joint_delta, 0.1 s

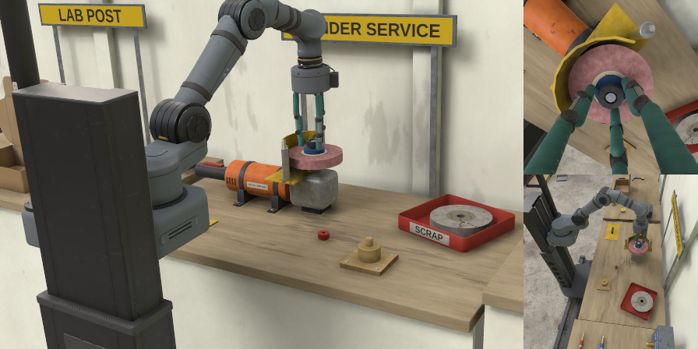R joints -12 22 40 72 -23 80 62, 650 -40 195, 1 0 -100, 100 -8 1, 49. Torso joints 749. Camera -927 -972 753, 77 54 -33, 55 -83 -6

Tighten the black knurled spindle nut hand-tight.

R540447494512501493242500
